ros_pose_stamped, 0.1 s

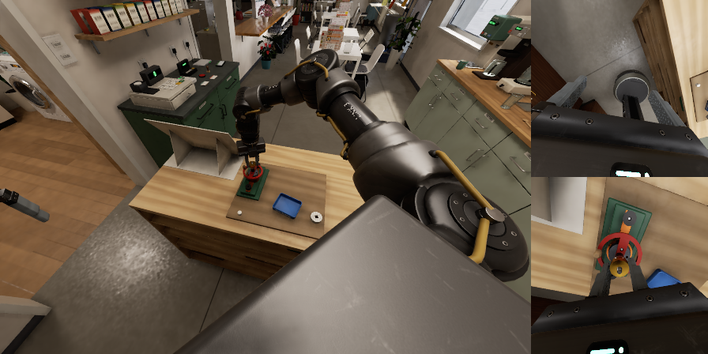R 608 -313 150, 0 0 -100, -35 -94 0, 31. L 549 315 360, 0 0 -100, 0 -100 0, 110. Head -35 49. Camera 114 -44 712, 54 -37 -76, -57 -82 0
right_pose: {position: {x: 0.6078, y: -0.3125, z: 0.1505}, orientation: {x: 0.984, y: -0.178, z: -0.001, w: 0.001}}
right_gripper: {position: 0.0308}
left_pose: {position: {x: 0.5486, y: 0.3154, z: 0.3599}, orientation: {x: 1.000, y: 0.000, z: 0.000, w: 0.000}}
left_gripper: {position: 0.1100}
head: {pan: -0.603, tilt: 0.863}

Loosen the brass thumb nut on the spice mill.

right_pose: {position: {x: 0.6081, y: -0.3125, z: 0.1510}, orientation: {x: 0.998, y: 0.066, z: -0.001, w: 0.001}}
right_gripper: {position: 0.0000}
left_pose: {position: {x: 0.5487, y: 0.3154, z: 0.3602}, orientation: {x: 1.000, y: 0.000, z: 0.000, w: 0.000}}
